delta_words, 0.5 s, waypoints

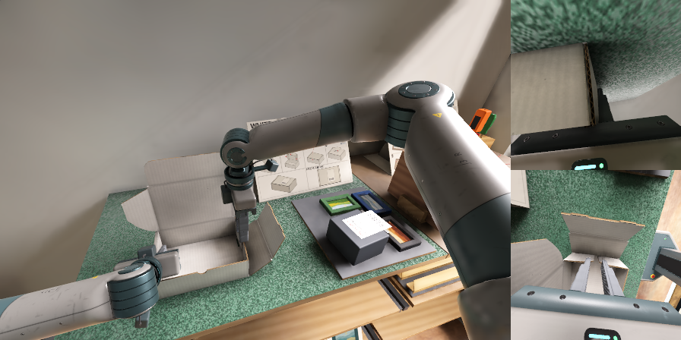R -36 486 450, 0 100 0, 26 0 -97, 26. L -269 546 436, -22 58 78, -96 0 -27, 9. Base. Camera 573, 0 53 85, 100 0 0

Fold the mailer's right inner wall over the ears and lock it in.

R right 59 up 69 away 5 tipaway 9 cw 34 tipleft 8 open 17 L right 1 down 8 away 1 tipaway 2 close 5 B500500500
